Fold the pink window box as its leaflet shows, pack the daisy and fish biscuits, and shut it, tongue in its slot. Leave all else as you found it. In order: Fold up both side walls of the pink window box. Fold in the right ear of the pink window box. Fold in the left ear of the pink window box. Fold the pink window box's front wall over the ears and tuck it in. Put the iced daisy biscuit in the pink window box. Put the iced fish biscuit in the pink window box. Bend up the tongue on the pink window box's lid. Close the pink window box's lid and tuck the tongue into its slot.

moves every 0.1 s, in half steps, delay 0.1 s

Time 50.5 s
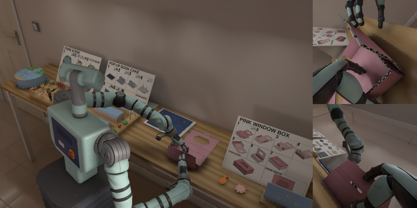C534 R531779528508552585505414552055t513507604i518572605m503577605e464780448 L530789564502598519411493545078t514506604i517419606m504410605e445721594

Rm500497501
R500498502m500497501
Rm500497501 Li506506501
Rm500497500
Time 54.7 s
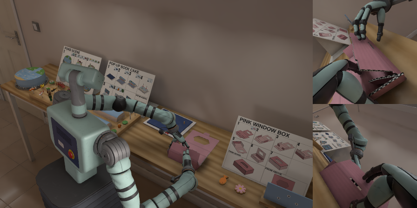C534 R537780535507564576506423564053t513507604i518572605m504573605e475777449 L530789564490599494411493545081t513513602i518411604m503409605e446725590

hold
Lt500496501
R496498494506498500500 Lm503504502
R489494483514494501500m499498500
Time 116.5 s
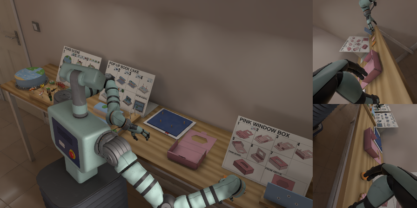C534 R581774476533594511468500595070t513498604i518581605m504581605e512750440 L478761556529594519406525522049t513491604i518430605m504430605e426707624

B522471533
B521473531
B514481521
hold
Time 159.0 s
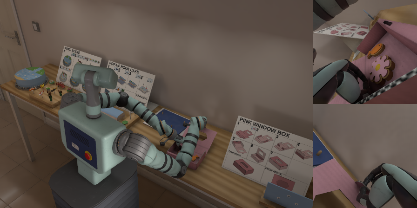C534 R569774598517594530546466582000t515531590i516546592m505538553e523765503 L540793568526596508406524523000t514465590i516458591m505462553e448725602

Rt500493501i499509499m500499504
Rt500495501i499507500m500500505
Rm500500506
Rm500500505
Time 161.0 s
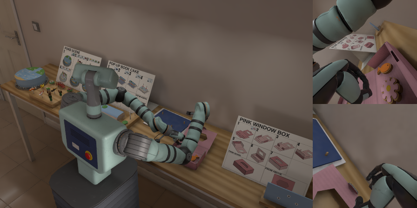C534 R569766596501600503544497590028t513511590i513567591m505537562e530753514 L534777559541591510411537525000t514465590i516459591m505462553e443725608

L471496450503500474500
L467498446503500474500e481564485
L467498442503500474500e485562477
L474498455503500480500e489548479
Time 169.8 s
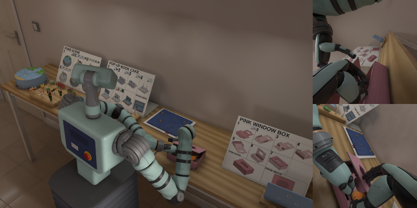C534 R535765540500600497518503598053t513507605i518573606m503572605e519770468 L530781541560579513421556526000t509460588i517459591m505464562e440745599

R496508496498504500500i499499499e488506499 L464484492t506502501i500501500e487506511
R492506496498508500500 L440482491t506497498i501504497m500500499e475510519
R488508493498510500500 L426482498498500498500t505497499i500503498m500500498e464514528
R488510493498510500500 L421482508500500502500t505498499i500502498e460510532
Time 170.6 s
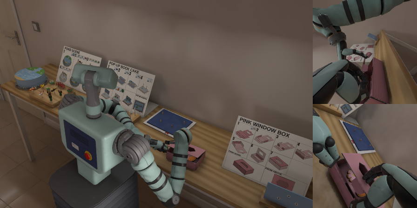C534 R533771538498600495531506595053t513507605i518571605m503572605e513775467 L507775545541588521411535529000t509462588i516459590m506464561e434741609

R494508496498508500500 L473486513513500529500
Lt504509502i499491501
R496498500
Ri500500501 L496496502500498502500
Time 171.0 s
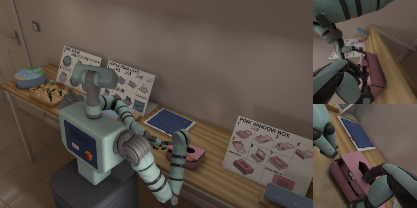C534 R532772537498600494534506594053t513507605i518571605m503572605e511775466 L503773547530592526407522530008t514475591i515446592m506464562e436737610

Lm500500501
Ri500501500 L498498500
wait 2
Ri499501500
R498498502
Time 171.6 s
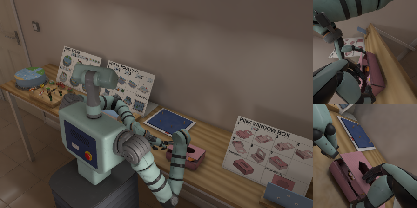C534 R532772537498600494534507594053t513507605i518571605m503572605e511775466 L503773547529592526407521530008t515476591i515445592m506464563e436737610

Ri499501500
Ri500501500
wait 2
R496504498
R496510498i500499500
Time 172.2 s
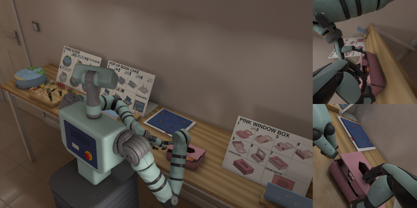C534 R532772538498600494534506594053t513507605i517573605m503572605e511776466 L503773547529592526407521530008t515476591i515445592m506464563e436737610

R496510498
R496510498
hold
Ri501500500
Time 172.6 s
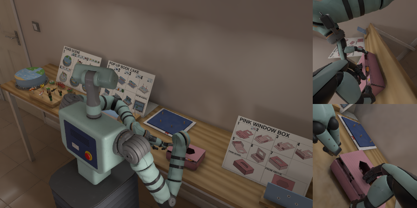C534 R532775537498600494534506594053t513507605i517572605m503572605e508777466 L503773547529592526407521530008t515476591i515445592m506464563e436737610

hold
hold
R498508498
R496516498e476510503
R496514498e478510505
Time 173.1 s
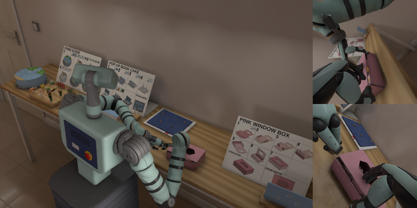C534 R532776537498600494534507594053t513507605i518572605m503572605e505778466 L503773547529592526407521530008t515476591i515445592m506464563e436737610

R496512500
R498510500
hold
Rm501500501
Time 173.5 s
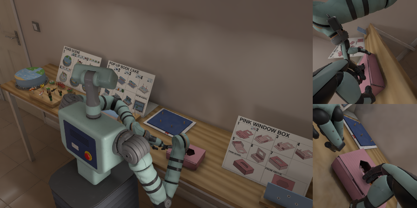C534 R532777537498600495535505594053t513507605i518572605m503572605e504779466 L503773547529592526407521530008t515476591i515445592m506464563e436737610

hold
R498506500 L498496502t500503500i500497500
R498492498i499500501 L490488505498498500500t499506500i499494499
R498472498t500497500i499503501m501503502 L481480511496494500500t500502500i500498500
R504458498504504494500i500503500m500504500e524488505 L477476513494492500500t499506500i499494500
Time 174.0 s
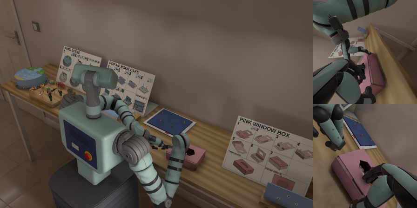C534 R532776537498600495534506594053t513507605i518572606m504572606e507777466 L502772548529592526406521528014t514479591i514442591m506464563e434737611

R510456497511508489500t500497500e504498508 L475476515494492500500t500503499i500498500
R522456495515510485500t500495500i500505499m499504499 L475476515496494498500t499508500i499493500
R538456494517510485500t500497500i500503500 L475476515496494498500t499503500i499498500
R555460491515510485500t500494500i500506500m500506500 L477478515494492500500t498506500i499494500
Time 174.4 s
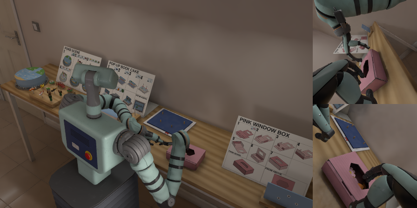C534 R536768537505600502539496592060t513503605i518576605m504576605e508777467 L498768551528593524405523523020t514483591i514438592m506464563e431736614

R567462489515510485500t500497500i500502500m500502500e507498512 L479478515494492500500t500502500i500498500
R579462490517510485500t500493500i500506500m500507500e509498519 L479478513496492500500t500506501i500493502
R581464490515510485500i500505500m500505500e513496519 L479480513496492500500t500510508i499489509
R548476493509506490500 L485486509t500513512i499485513
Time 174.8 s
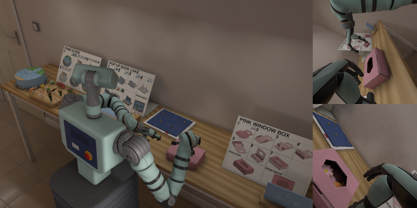C534 R554759535517597514545479587075t513496605i518583605m503583606e511776470 L493763555527594521404524515030t513490592i513431593m506464563e427736617

R514490497 Lt500515511i500487510
Lt502510506
R496496500500500498500 Lt501504502
Lt499501500
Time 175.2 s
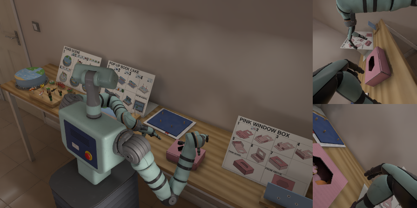C534 R558757534520597516546476585079t513493604i518585605m503585605e511776470 L492762555527594521404524514054t514506604i513415605m506464563e427736617

hold
R498498500
hold
hold
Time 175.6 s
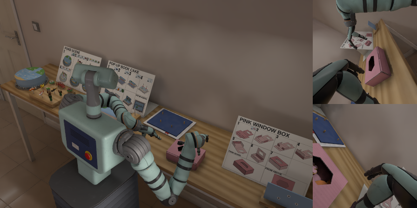C534 R558757534521596516546476585079t513493604i518585605m503585605e511776470 L492762555527594521404524514054t513506604i513415605m506464563e427736617

hold
hold
hold
hold
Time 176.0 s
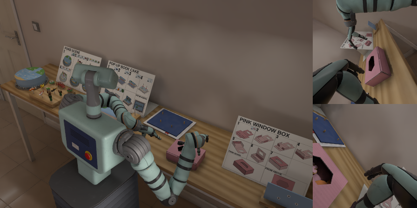C534 R558757534521596516546476585079t513493604i518585605m503585605e511776470 L492762555527594521404524514054t512507604i513415605m506464563e427736617

done
